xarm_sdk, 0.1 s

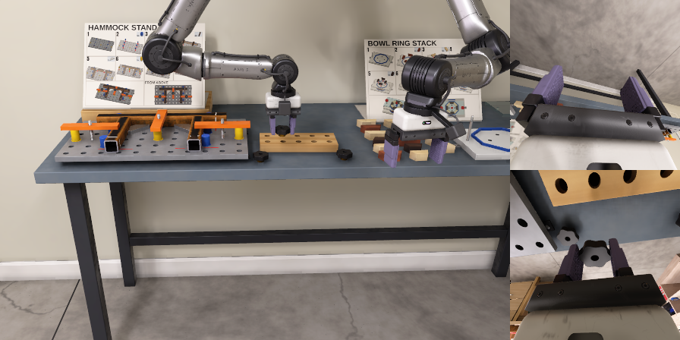R 23 -123 97, 0 0 -100, 13 99 0, 44. L 446 50 180, 0 0 -100, 0 -100 0, 94. Base. Camera 1278 -462 593, -88 18 -44, 20 98 0
right.set_servo_cartesian([22.8, -123.3, 97.4, 179.9, 0.2, 172.4])
right.set_gripper_position(396)
left.set_servo_cartesian([446.1, 49.8, 179.6, 180.0, 0.0, 0.0])
left.set_gripper_position(850)
base.move(0.0, 0.0, 0.0)

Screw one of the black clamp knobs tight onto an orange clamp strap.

right.set_servo_cartesian([1.2, -151.6, 128.4, 179.9, 0.2, 174.9])
right.set_gripper_position(311)
left.set_servo_cartesian([445.9, 49.5, 179.6, 180.0, 0.0, 0.0])
base.move(0.1, 0.1, 0.0)
